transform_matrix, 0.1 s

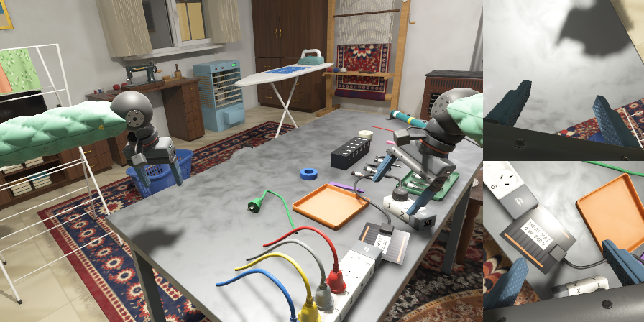R 573 -785 126, 23 36 -90, 93 19 32, 96. L 787 -267 146, 22 -13 -97, 33 94 -5, 80. Camera 46 -364 498, 90 -14 -40, -19 -98 -9
right matrix: -0.283 0.930 0.234 0.573 0.913 0.187 0.362 -0.785 0.293 0.316 -0.903 0.126; gripper: 0.096
left matrix: -0.916 0.335 0.223 0.787 0.313 0.941 -0.126 -0.267 -0.252 -0.045 -0.967 0.146; gripper: 0.080

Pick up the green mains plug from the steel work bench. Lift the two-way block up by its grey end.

right matrix: -0.145 0.946 0.288 0.575 0.930 0.031 0.366 -0.796 0.337 0.321 -0.885 0.125; gripper: 0.093
left matrix: -0.894 0.377 0.243 0.788 0.347 0.925 -0.156 -0.292 -0.284 -0.055 -0.957 0.145; gripper: 0.077
